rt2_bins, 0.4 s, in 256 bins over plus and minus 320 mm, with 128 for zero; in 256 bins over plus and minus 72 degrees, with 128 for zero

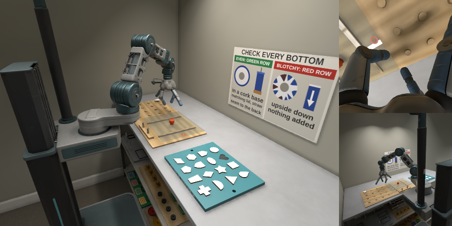R 555 215 97, -1 -1 -100, 96 27 -1, 41, tips 0 -30 158, 124 0 138, 0 30 158, -124 0 138. Base. Camera 25 -924 558, 39 83 -40, 90 -43 -1

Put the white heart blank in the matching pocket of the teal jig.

0 133 180 126 128 128 134 190 128 128 128 128 128 128 128 128 128 128 128 128 128 128 128
